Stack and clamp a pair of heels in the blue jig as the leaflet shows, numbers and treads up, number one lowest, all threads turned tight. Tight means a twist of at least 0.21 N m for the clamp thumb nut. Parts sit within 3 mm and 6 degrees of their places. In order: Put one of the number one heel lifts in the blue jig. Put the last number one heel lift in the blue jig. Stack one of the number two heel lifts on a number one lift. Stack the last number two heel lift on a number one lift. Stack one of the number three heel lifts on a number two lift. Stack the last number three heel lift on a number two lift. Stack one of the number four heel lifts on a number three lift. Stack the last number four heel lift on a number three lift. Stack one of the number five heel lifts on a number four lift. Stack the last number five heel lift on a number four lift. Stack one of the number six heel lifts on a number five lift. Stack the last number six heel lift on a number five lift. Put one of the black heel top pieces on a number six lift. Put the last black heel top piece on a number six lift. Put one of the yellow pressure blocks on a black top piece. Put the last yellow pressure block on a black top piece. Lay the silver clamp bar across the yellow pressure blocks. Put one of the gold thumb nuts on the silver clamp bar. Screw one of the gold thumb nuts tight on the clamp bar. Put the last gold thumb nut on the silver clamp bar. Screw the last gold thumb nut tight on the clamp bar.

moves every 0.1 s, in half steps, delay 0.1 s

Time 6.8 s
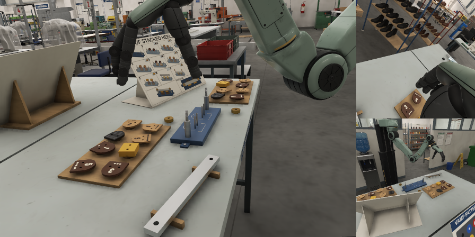C522 R488529377500600500400500496115t519487648i527625649m505626650r484626645e570538395

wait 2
Ri501500500m501500500r500488501
Ri502500500m502500500r500451492
Ri503500500m502500500r502430465
Rm502500500r503439438
Rr504471444
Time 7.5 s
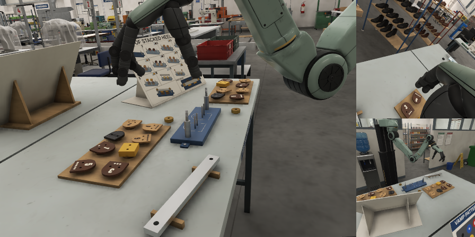C522 R488529377500600500400500496115t519487648i529625649m507626650r483577636e570538395

hold
hold
hold
R500496500r500500499
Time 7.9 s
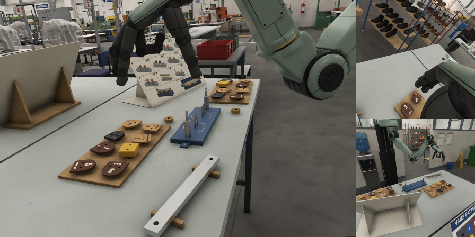C522 R488529377500600500400500496115t519487647i530625649m508626650r487548581e570538395

R500488500e500488500
R500476500e502476501
R500466500e502466501
R502458501e500460500
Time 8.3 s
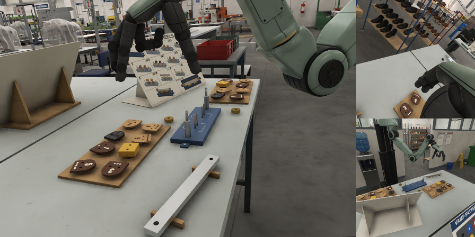C522 R488526377500600500400500496115t519487647i530625649m508626650r487548580e570535395

R500450500e496454498
R500448500e494452498
R500454500e498456499
R500460500e500460500
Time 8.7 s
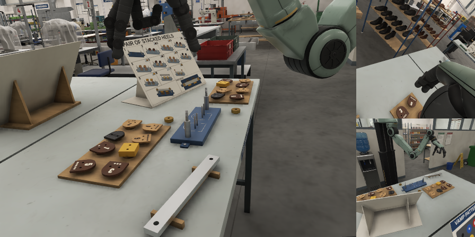C522 R488515377500600500400500496115t519487647i530625649m508626650r487548580e569525395

R500460500e500460500
R500462500e502462501
R500462500e502460501
R502460501e502460501
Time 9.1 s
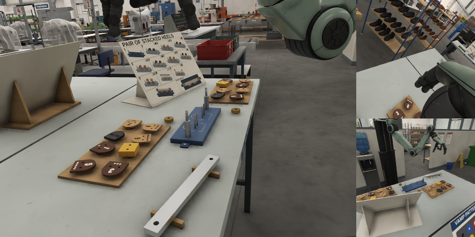C522 R488506377500600500400500496115t519487647i530625649m508626650r487548580e569516395

R500458500e500460500
R500460500e500460500
R500458500e500458500
R500458500e500458500
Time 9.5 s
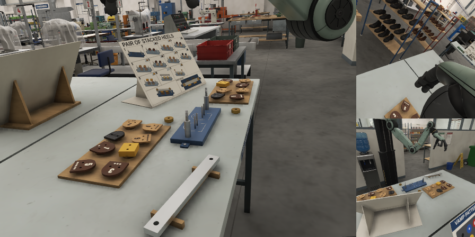C522 R488496377500600500400500496115t519487647i530625649m508626650r487548580e569505395

R500460500e500460500
R500462500e500462500
R500460500e500462500
R500464500e502464501
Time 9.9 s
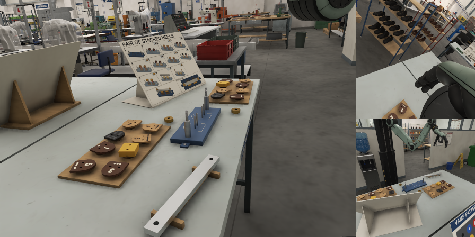C522 R488488377500600500400500496115t519487647i530625649m508626650r487548580e569498395

R500474500e508470501
R502486501e506482502
hold
hold
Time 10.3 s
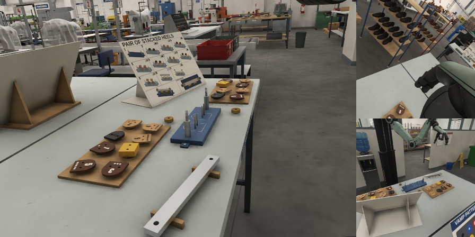C522 R488482377500600500400500496115t519487647i530625649m508626650r487548580e570492395

hold
hold
hold
R498506514500506500500t500501500m500499500
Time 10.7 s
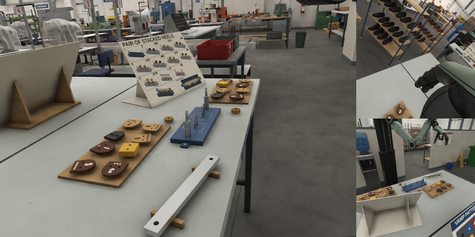C522 R488482377500600500400500496115t519487647i530625649m508626650r487548580e570492395

R493518532500512500500
R493548547500512500500
R497576558500510500500
R505590565500510500500
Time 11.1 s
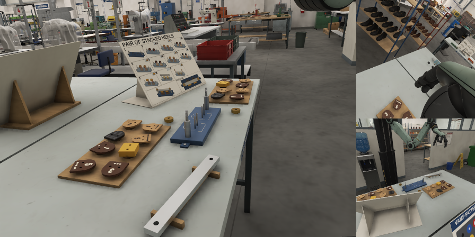C522 R487490384500600500400500504115t520488648i530625649m508625650r487548580e572495398

R509590569499510502500
R515588572499514502500
R523584573502518501500
R534578578502522501500
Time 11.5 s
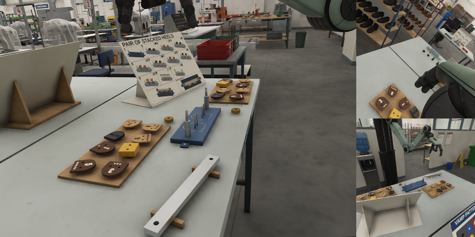C522 R490510400500600499401500514115t519488647i530625649m508625650r487548580e584506407

R541570581500526500500
R551560583500532500500
R559550584503536499500
R564540584503540499500
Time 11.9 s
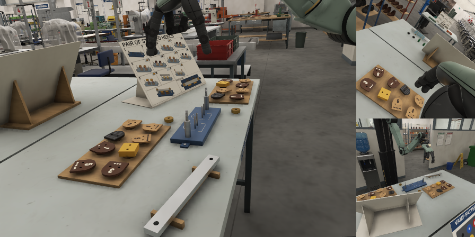C522 R502526421500600500408500538115t519488647i530625649m508625650r487548580e603517413

R568534584500542500500
R570530585500544500500
R575524585501544498500
R575520585502546496500
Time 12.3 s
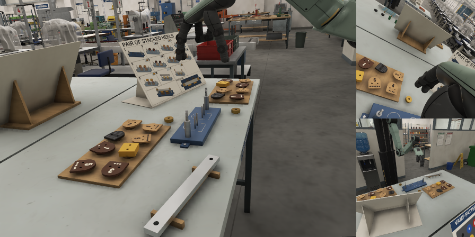C522 R515532437499600499423500563115t519488647i530625649m508625650r487548580e613520416

R575520585502546496500
R575518585503546499500
R574516586503546499500
R573518588501546498500
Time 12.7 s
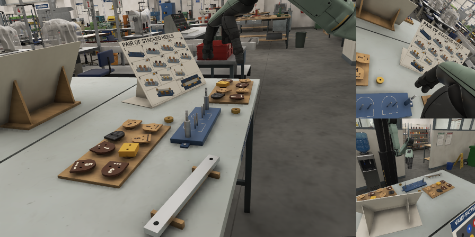C522 R532536456499600499449500586115t519488647i530625649m508625650r487548580e623523417

R571520587501546498500
R570522589501544498500
R569524588501544498500
R566526589503544497500
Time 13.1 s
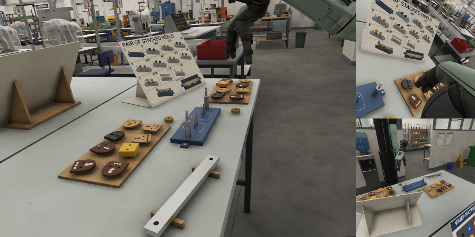C522 R548541476499600499482501598115t519488647i530625649m508625650r487548580e629524419

R563528591503544497500
R559532586503544499500
R552534577501542498500
R538534558501536498500
